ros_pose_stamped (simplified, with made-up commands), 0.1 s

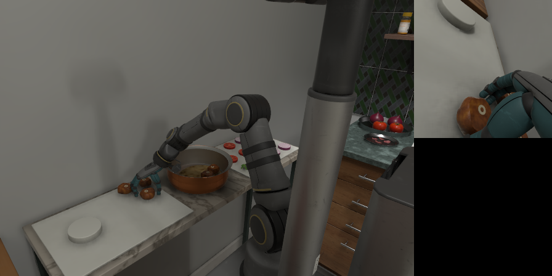R 527 33 25, 1 1 -100, 61 79 1, 61, tips 13 3 105, 17 76 105, 3 76 106. Base. Camera -183 494 586, 63 -67 -40, -72 -70 2
pose: {position: {x: 0.5266, y: 0.0332, z: 0.0252}, orientation: {x: 0.322, y: 0.947, z: 0.005, w: 0.002}}
gripper: {position: 0.0605}
thumb: {thumb_x: 0.0131, thumb_y: 0.0026, thumb_z: 0.1048}
index: {index_x: 0.0175, index_y: 0.0758, index_z: 0.1053}
middle: {middle_x: 0.0032, middle_y: 0.0756, middle_z: 0.1057}
base: {forward: 0.0000, left: 0.0000, turn_left: 0.000}

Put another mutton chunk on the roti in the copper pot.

pose: {position: {x: 0.5268, y: 0.0330, z: 0.0253}, orientation: {x: 0.322, y: 0.947, z: 0.005, w: 0.002}}
gripper: {position: 0.0452}
thumb: {thumb_x: 0.0131, thumb_y: 0.0116, thumb_z: 0.1047}
index: {index_x: 0.0175, index_y: 0.0657, index_z: 0.1053}
middle: {middle_x: 0.0032, middle_y: 0.0655, middle_z: 0.1058}
base: {forward: 0.0001, left: 0.0001, turn_left: 0.000}
